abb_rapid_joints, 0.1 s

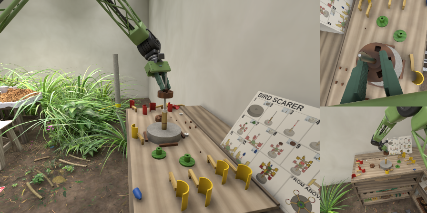R joints 1 35 99 -49 55 119, 864 -163 251, 2 -62 -79, -100 -3 0, 23. Torso joints 591. Base. Camera 433 -738 413, 54 78 -32, 83 -56 3
MoveAbsJ [1.0,35.4,98.8,-48.8,55.4,119.3], vmax, fine, tool0;
g_MoveTo 22.6;
Set_torso [591.2];
Set_base [0.0,0.0,0.0];

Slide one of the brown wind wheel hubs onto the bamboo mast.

MoveAbsJ [1.0,37.7,100.6,-50.9,52.6,123.1], vmax, fine, tool0;
g_MoveTo 0.5;
Set_base [0.0,0.1,0.0];
